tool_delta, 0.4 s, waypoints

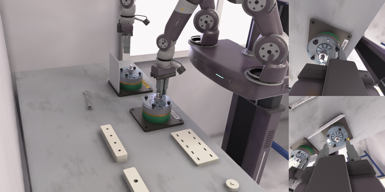R -57 474 1345, 0 100 0, -8 0 100, 56. L 104 577 1117, 0 100 1, 82 0 57, 12. Base. Camera 1527, 3 47 88, 100 -6 0

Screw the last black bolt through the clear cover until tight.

R500500500 L499501501499499595488 B500500500
